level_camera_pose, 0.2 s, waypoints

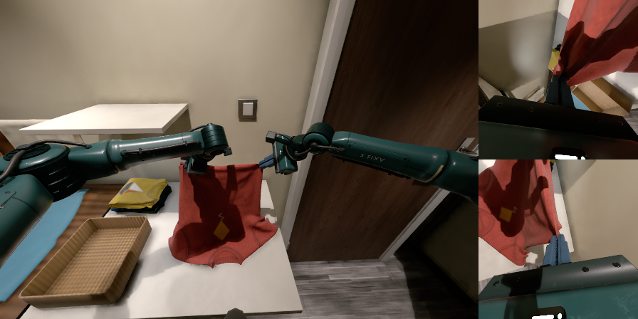R 85 303 463, -52 69 50, -3 -60 80, 2. L -176 303 459, -55 67 49, 2 60 -80, 3. Base. Head -1 31. Camera 597, 0 52 85, 100 0 0
R521576366448569550497440580002 L456576365445567549502560420003 B500500500 E500500

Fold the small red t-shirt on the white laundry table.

R521568370447566553498436577001 L456568370444564552502564423000
